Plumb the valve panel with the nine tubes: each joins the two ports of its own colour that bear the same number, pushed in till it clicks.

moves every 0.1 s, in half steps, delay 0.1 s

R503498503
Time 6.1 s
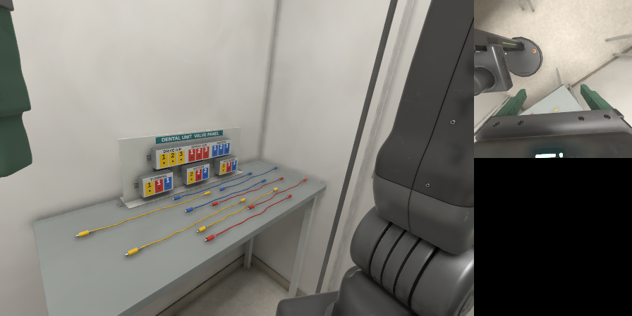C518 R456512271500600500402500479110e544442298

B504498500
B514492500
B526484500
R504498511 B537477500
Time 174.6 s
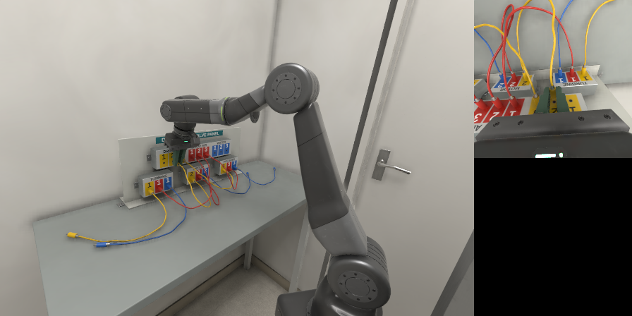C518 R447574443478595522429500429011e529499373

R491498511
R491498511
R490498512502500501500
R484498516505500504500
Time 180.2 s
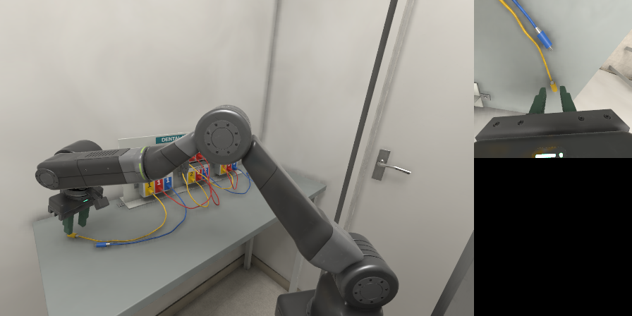C518 R392603378471595511465500406027e495520351

hold
R499508502
R493518502
R489526504
R489528504
R493524502
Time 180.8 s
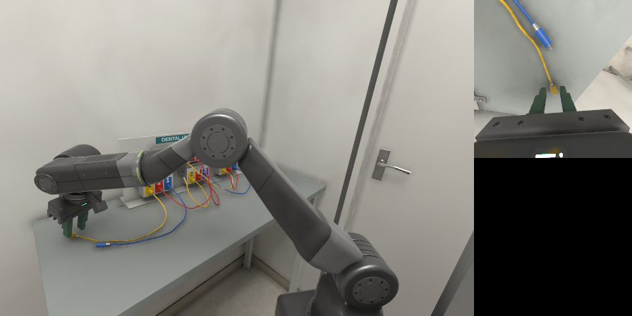C518 R390608379471595511465500406027e492524351

R496514502
R500504503
R502502501
hold
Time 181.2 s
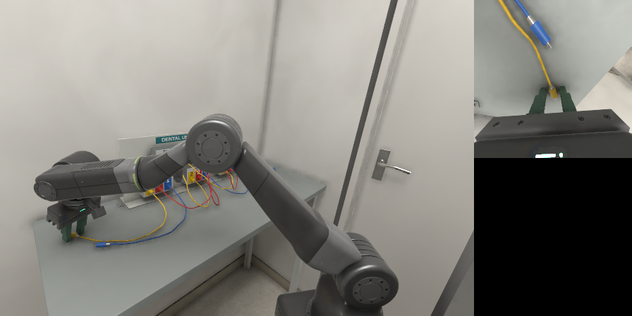C518 R389611379471595511465500406027e491525352

R503500500500500500473
hold
hold
hold
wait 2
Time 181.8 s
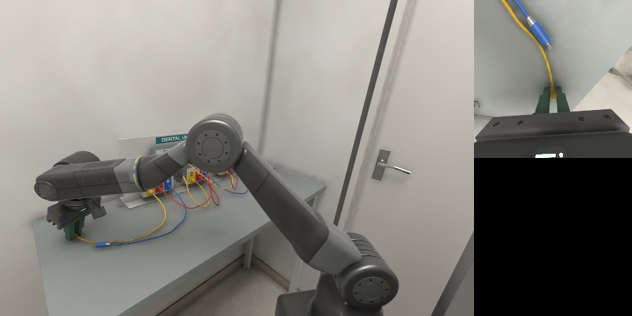C518 R389611379471595511465500406011e492525352

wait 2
R504494501
R509484502
R519464508500502500500
R530450520500504500500
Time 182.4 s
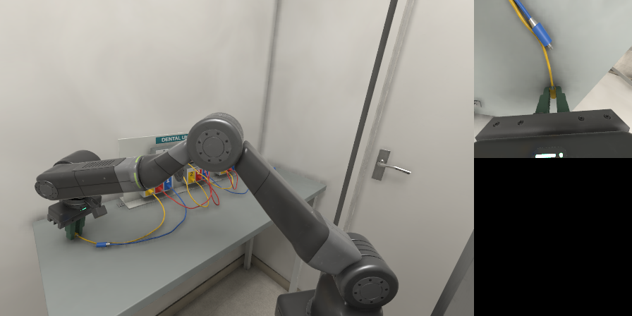C518 R390609380471595511465500406011e494523352

R546448539500510500500
R556450555500514500500
R564454564500514500500
R567456567500514500500
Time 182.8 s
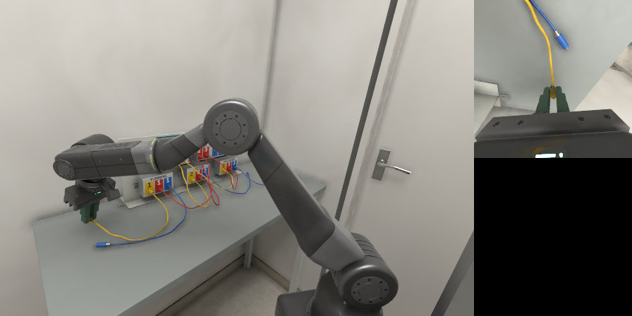C518 R401598389472595513458500409011e503513356

R567458570500516500500
R567458570500516500500
R568458568500516500500
R568458568501516498500
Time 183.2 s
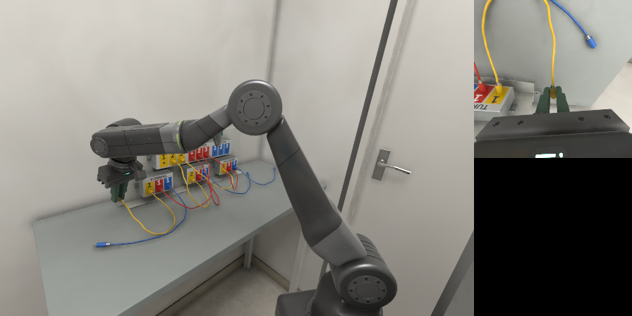C518 R415589404473595516447500415011e514505361

R567458567501516498500
R567458567500516500500
R568456568500516500500
R567458567500514500500
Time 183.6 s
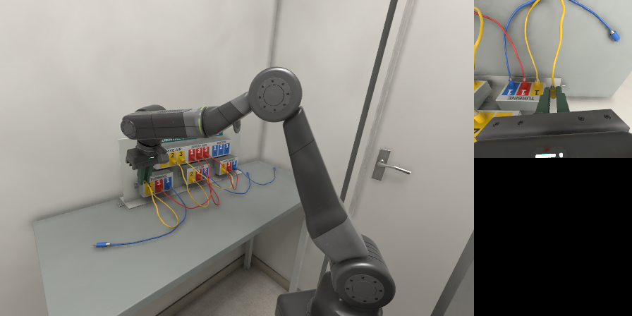C518 R430580419475595519437500422011e524500365

R559464563501514498500
R550470558501512498500
R530484549500508500500
R510500535500506500500
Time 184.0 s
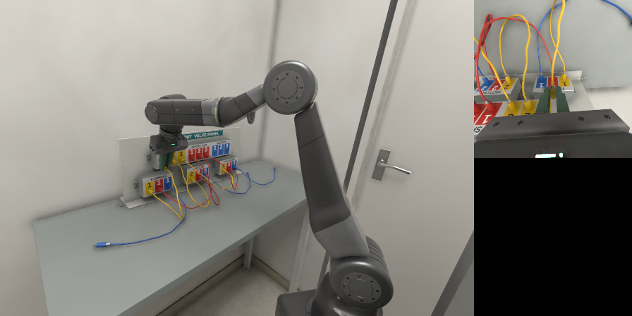C518 R441573433478595522430500428011e529498369

R499508520
R495506509
R497502503
hold
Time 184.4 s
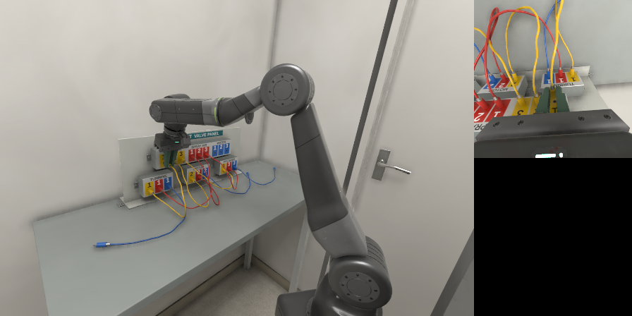C518 R441574437479595522429500430011e527499371

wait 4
R503498497
hold
hold
hold
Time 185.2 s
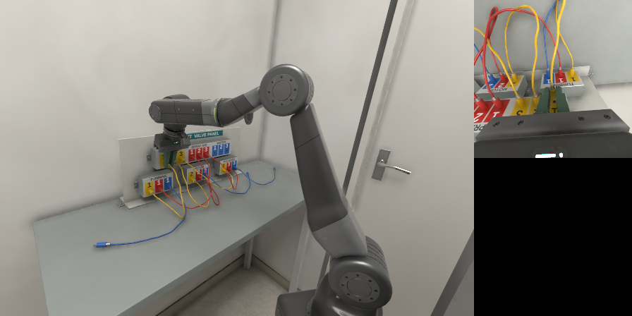C518 R441574437478595522429500430011e527499371

R497498503
R494498508
R491498511
R488496511
R487498512502500501500
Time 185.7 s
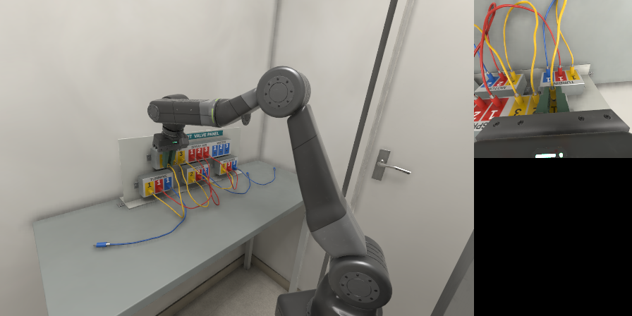C518 R439574439479595522429500430011e524501372

R485498518503500505500
R478498523506500508500
R474498528508500509500
R477498525
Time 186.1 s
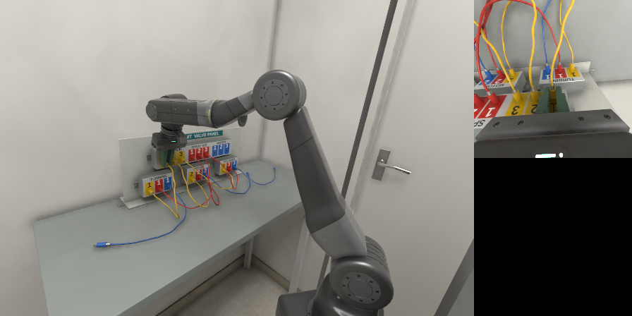C518 R437574440479595522429500430011e522503373

R478498523
R487498512506500505500
R497498503505500504500
R503498497502500504500
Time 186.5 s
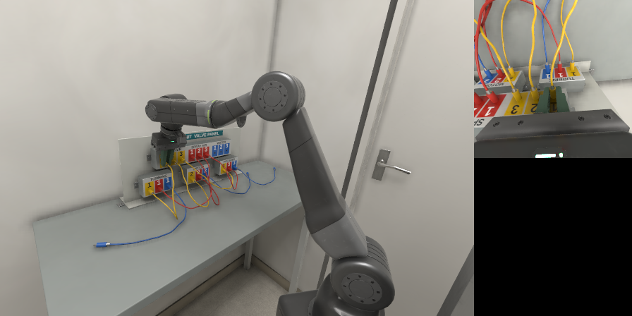C518 R437574440479595522429500430011e523502373

R507498495500500503500
R507498495500500500500
hold
hold
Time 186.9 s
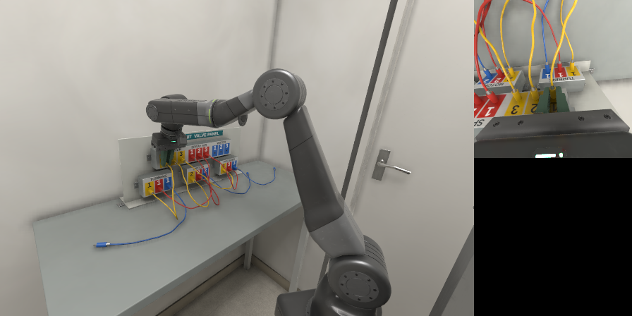C518 R437574440478595523429500430011e524501373

R507498495498500499513
hold
hold
hold
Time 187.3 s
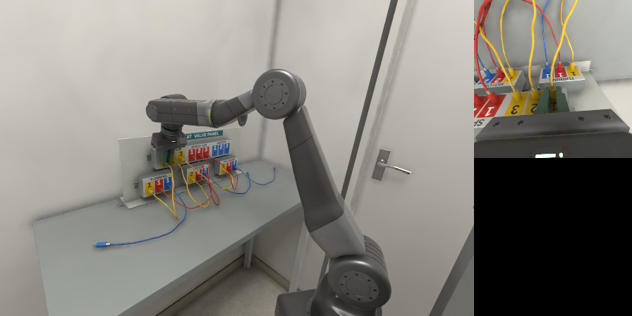C518 R437574440478595522429500430013e524501373

hold
hold
R501498498
R504490498
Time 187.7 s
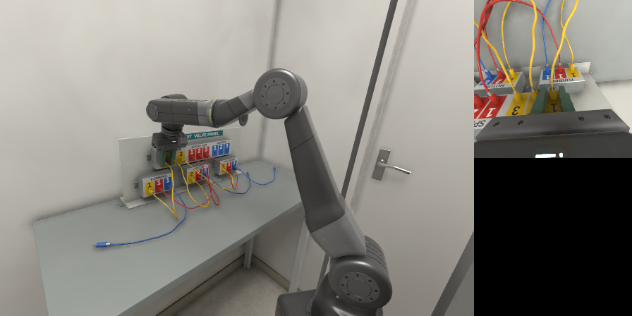C518 R438574440478595522429500430024e524501372

R507480495
R512466489
R515456482500498500500
R513458469502496501500
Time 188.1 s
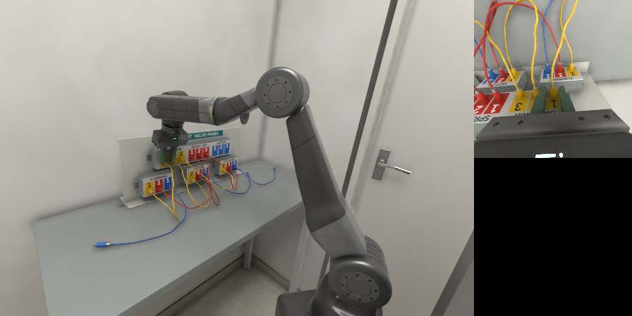C518 R439569438478595522429500430024e527499371

R507472454500492500503
R493500437500486500500
R481526426500482500500
R475542418500478500500
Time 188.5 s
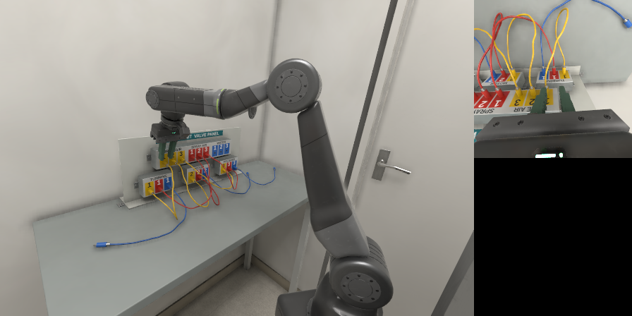C518 R439566427476595520435500424025e530496365

R473546414500476500500
R473548414500478500500
R472548416499478502500
R472548416499476502500
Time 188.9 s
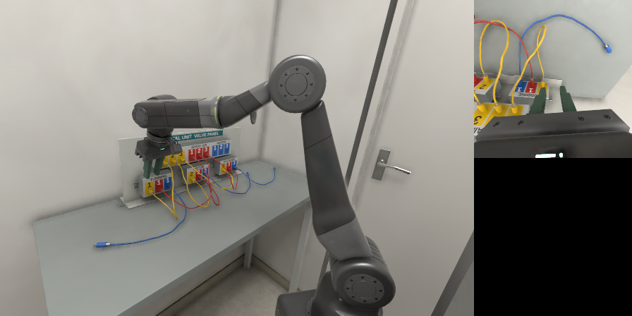C518 R432577409474595517449501414027e528496359

R472548416500476500500
R472548416500478500500
R472548416498478499500
R473548417498478499500
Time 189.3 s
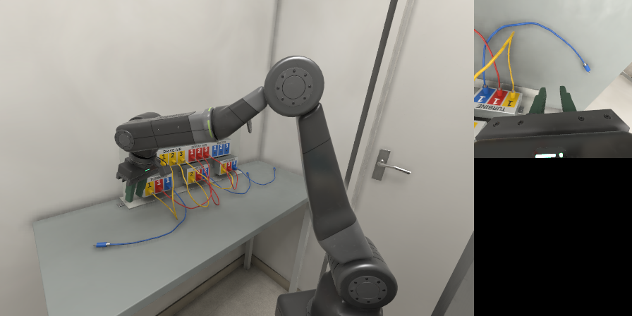C518 R426588390471595512464501407027e523499354

R473548420499478502500
R474548431499480502500
R477544447499484502500
R485534469
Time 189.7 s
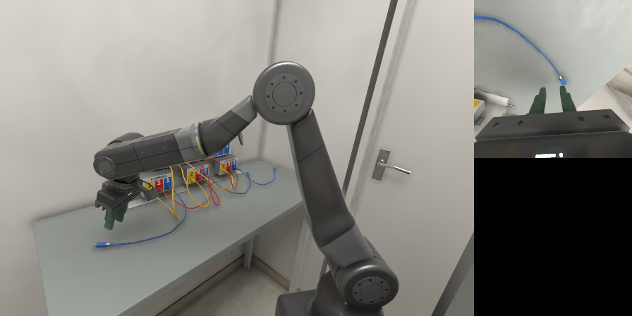C518 R419599374470595506479500402027e517502349

R493522489500496500500
R500510497
hold
hold
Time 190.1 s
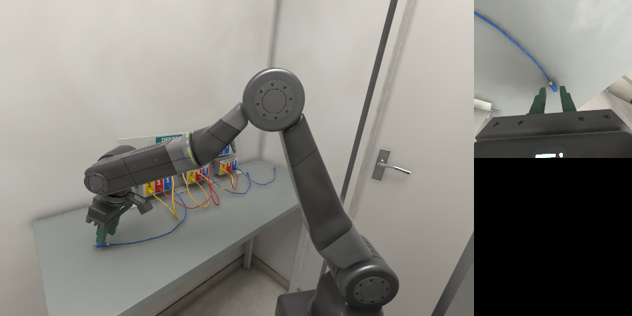C518 R418603371470595506483500402027e515503349

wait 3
R502498501
R500500503
hold
hold
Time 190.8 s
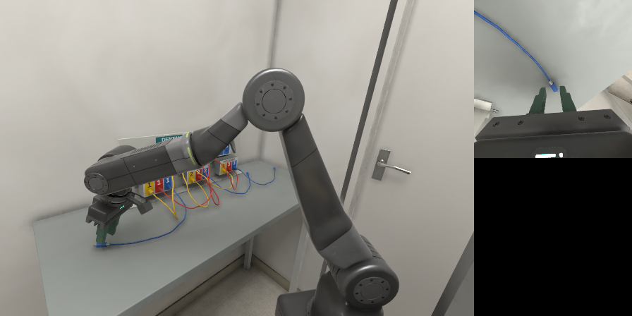C518 R417603371470595505482500402027e515504349

hold
R497506500
R493516502
R490526502
R490528502
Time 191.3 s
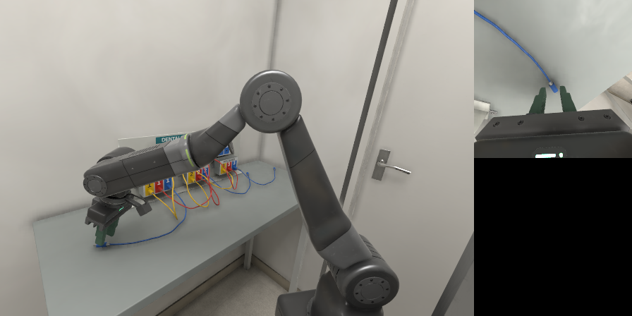C518 R416606372470595506483500402027e512505349

R493524502
R496516502
hold
hold
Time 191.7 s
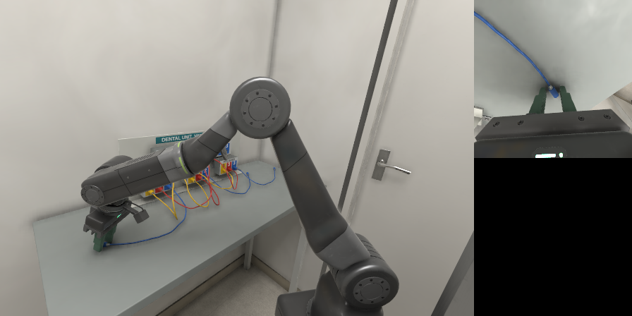C518 R414611372470595506483500402027e509507349

R502500501500500500473
hold
hold
hold
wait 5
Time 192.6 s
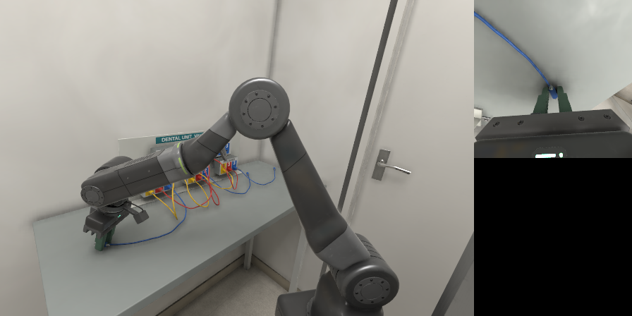C518 R414611372470595506483500402012e509507349

hold
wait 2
R504492501
R511484499
R525474498500502500500
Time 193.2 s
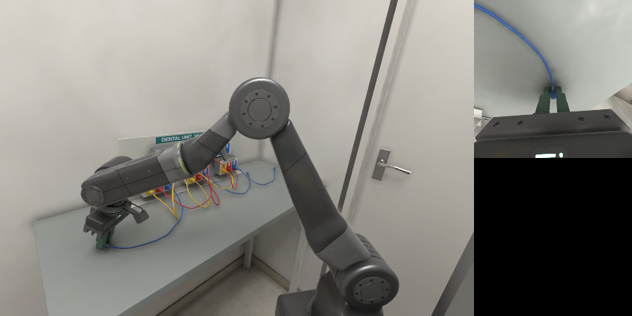C518 R415610372470595505482500402011e511506349

R545470496500504500500
R569474498500508500500
R588484498500510500500
R598492502500510500500
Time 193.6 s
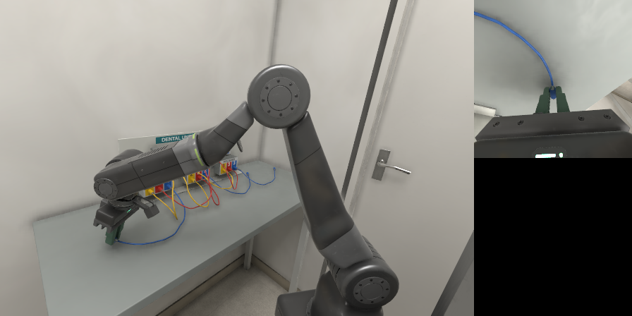C518 R427605371470595507478500402011e523498348

R600498506500510500500
R599500513500512500500
R598498520500512500500
R597498527500510500500
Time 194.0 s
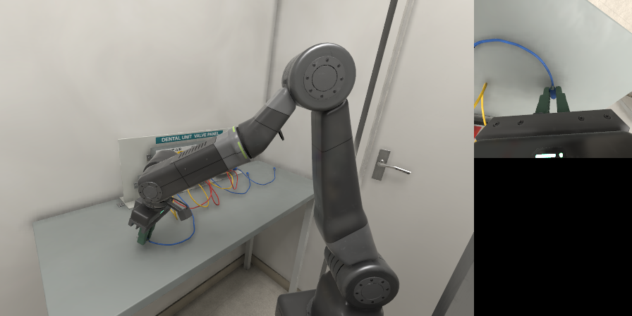C518 R448604373470595509470500405011e538491349

R595500533498510499500
R590500542500512497500
R585498548501512498500
R580496557501512498500
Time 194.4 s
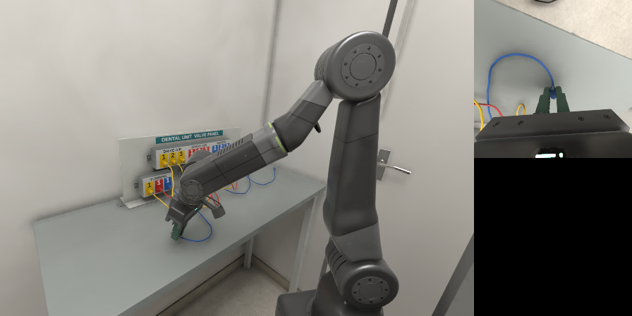C518 R468604381471595511462500407011e552487350

R572490563500512500500
R558478570500510500500
R546464576501510498500
R534454578501510498500
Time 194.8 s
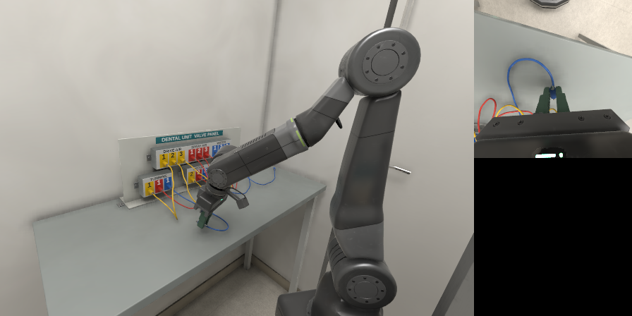C518 R483601395472595513455499411011e561485352

R522448582501510498500
R516446584500510500500
R510446584500510500500
R506448586501510498500
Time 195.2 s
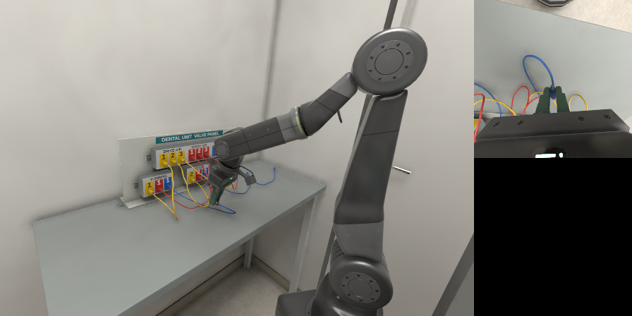C518 R487590413473595515448499414011e563485354

R503450586501510498500
R500450587502510501500
R502452588502510501500
R503456589500510500500
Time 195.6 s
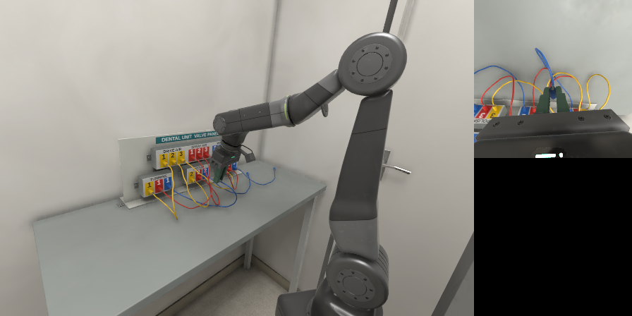C518 R488578432475595517442500418011e559486360

R502462591500510500500
R502470593503510500500
R501474595503512500500
R501480595500512500500
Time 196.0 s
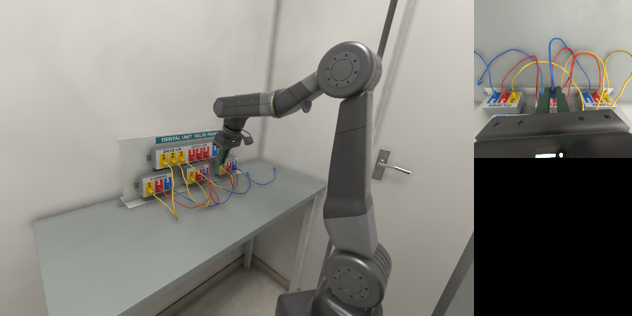C518 R488571453476595520436500423011e552490370

R502486593500510500500
R502500588502508501500
R498512577502508501500
R493520557
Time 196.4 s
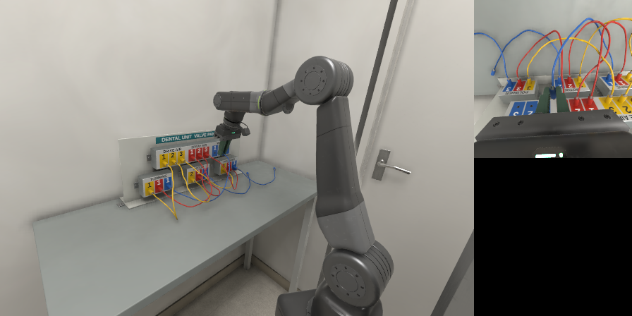C518 R488570473478595521431500428011e546495383

R491520539501504498500
R490514521
R492508509502500501500
R496502502
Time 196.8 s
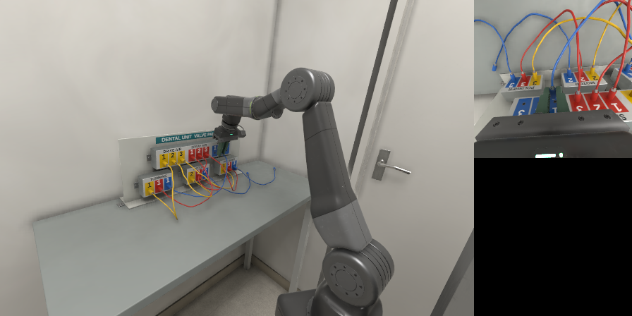C518 R486574481479595522429500430011e542499388

R500500500
hold
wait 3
R503498497
R502498494
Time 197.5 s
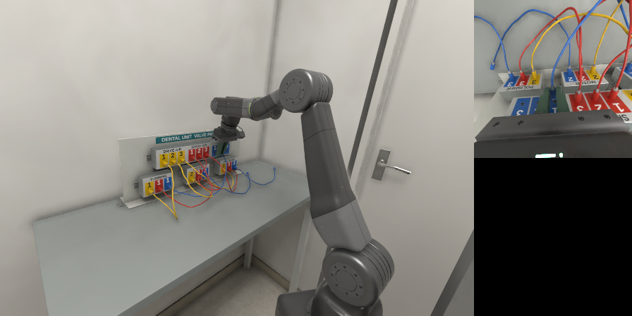C518 R485574481478595522429500429011e542499389

hold
hold
R503498500
hold
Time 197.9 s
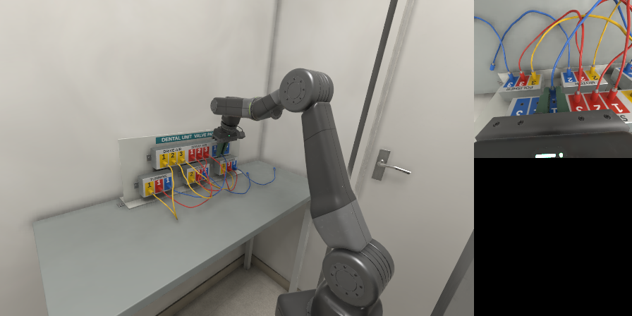C518 R485574481478595522429500429011e542499388

R499498502
R493498505
R491498508
R491498511
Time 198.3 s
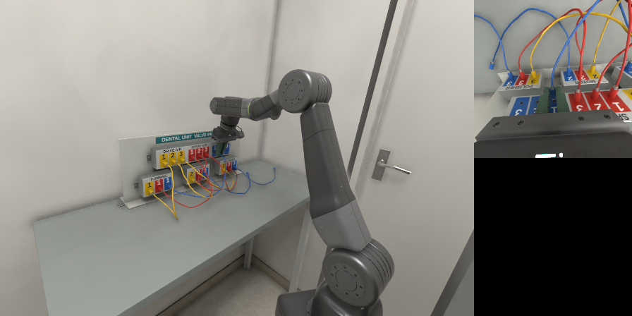C518 R484574482478595522429500429011e541500390

R490498512
R486496514503500503500
R480496520506500505500
R475498526509500508500
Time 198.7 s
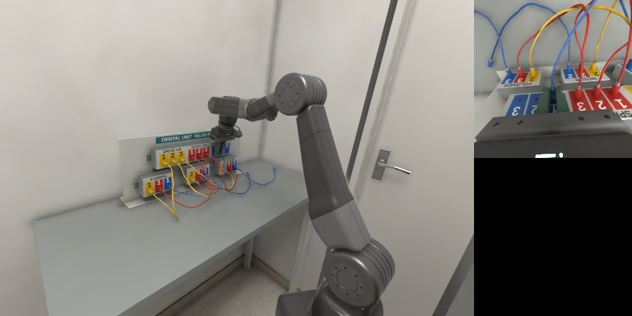C518 R482574484478595522429500429011e539502392

R477496525
R477496525
R482498519
R492498509506500505500
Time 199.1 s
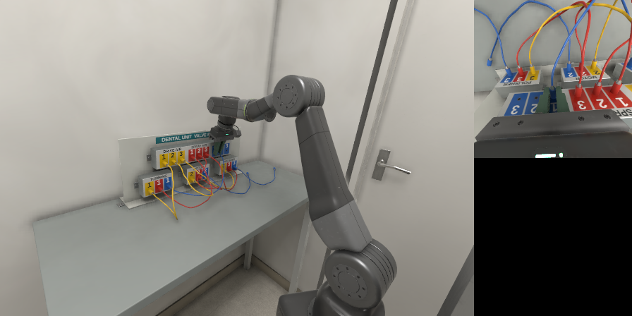C518 R482574484479595521429500429011e538502393

R499496502505500504500
R504496498503500503500
R504496495502500501500
R504496495
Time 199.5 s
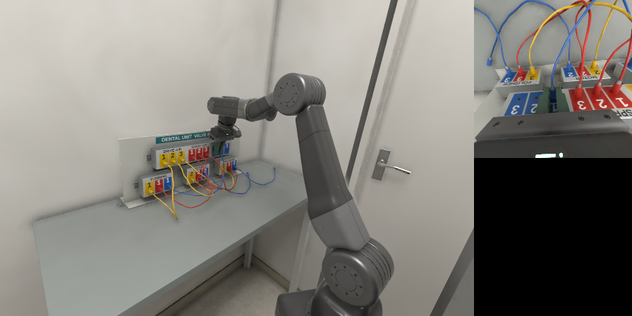C518 R482574484478595522429500429011e539501391

hold
hold
R504496495500500500513
hold
hold
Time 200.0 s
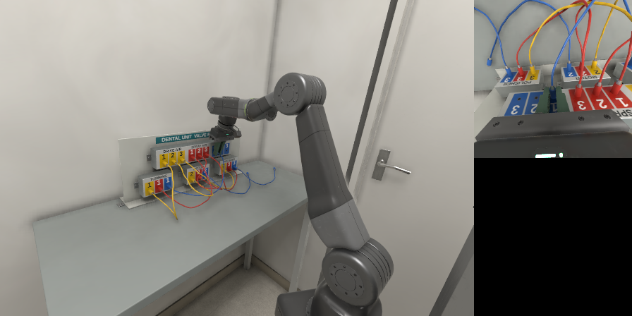C518 R482574484478595522429500430011e539501391

hold
hold
hold
R504496498
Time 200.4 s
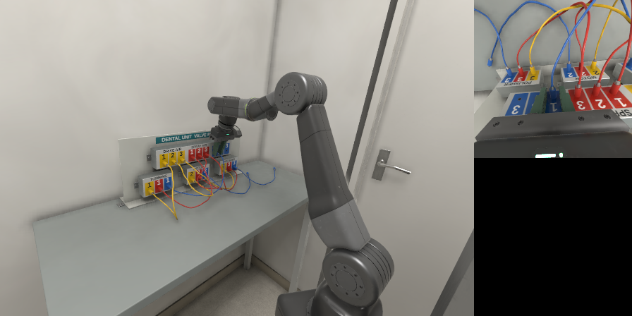C518 R482574483478595522429500430024e540501391

R505490497
R509476492
R513460488
R523454488
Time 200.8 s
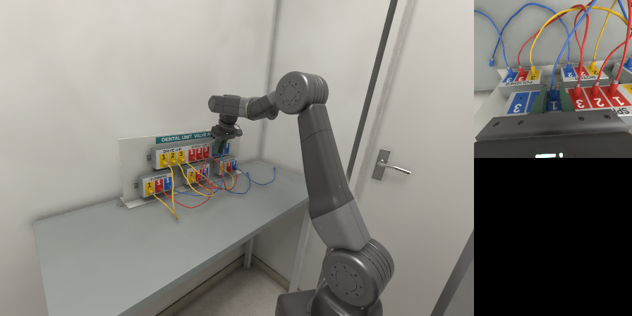C518 R483571483478595522429500430024e541499389

R534458494500502500500
R546476510502506501503
R559502532502508501500
R569522545500510503500
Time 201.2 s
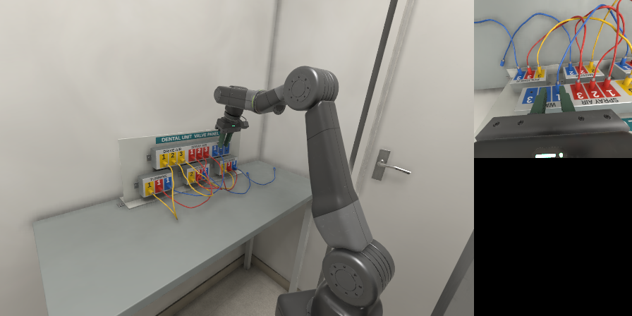C518 R491564484478595524427500432025e546497388

R573530554503512503500
R575532553503512503500
R574532555503512503500
R576532556504512501500
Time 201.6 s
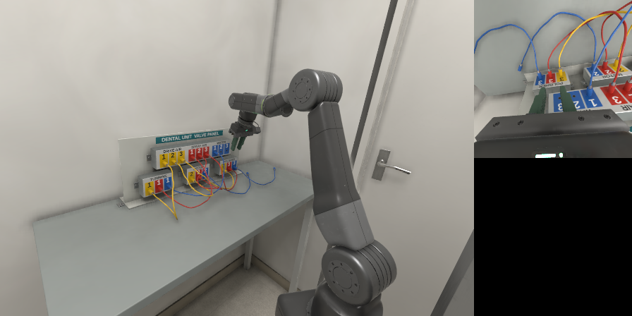C518 R507571495479594526422500438027e550499394

R574534555503512500500
R574534555502512501500
R573534556503512503500
R574532555504512501500
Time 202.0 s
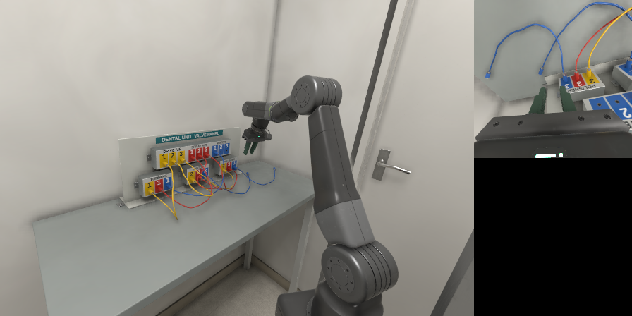C518 R523579508480593530416499445027e554503403

R574532555504512501500
R574532555504512501500
R573534556504512501500
R573534556504510501500
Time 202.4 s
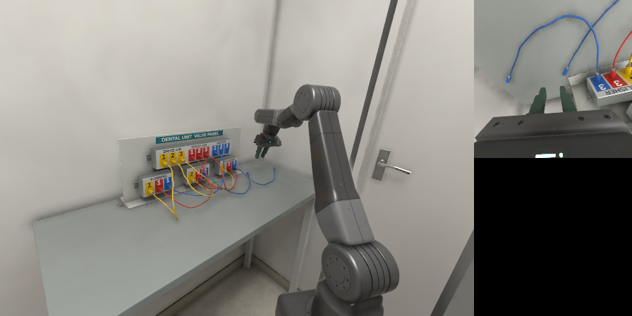C518 R539586521482592534412500453027e559508412

R573532554503510503500
R573532554503512503500
R571532555503512500500
R564534551503510500500
